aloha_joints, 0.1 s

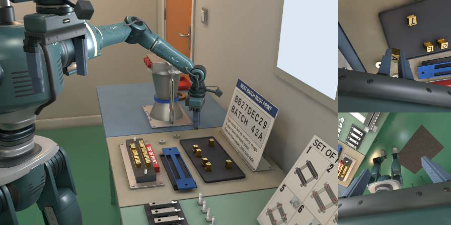R joints 151 41 -119 102 -45 97 -128, 370 -192 520, 0 0 -100, 0 -100 0, 110. L joints 37 91 -73 76 -79 56 -4, 297 636 87, 0 0 -100, 24 -97 0, 15. Torso joints 491. Base. Camera 887 -752 749, -42 82 -38, 89 46 0
[0.652, 1.590, -1.266, 1.331, -1.387, 0.978, -0.066, 0.14, 2.637, 0.709, -2.073, 1.780, -0.780, 1.694, -2.228, 1.00, 0.491, 0.000, 0.000, 0.000]

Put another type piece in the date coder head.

[0.604, 1.698, -1.305, 1.538, -1.399, 0.881, 0.352, 0.00, 2.638, 0.710, -2.074, 1.781, -0.780, 1.694, -2.228, 1.00, 0.491, 0.000, 0.000, 0.000]
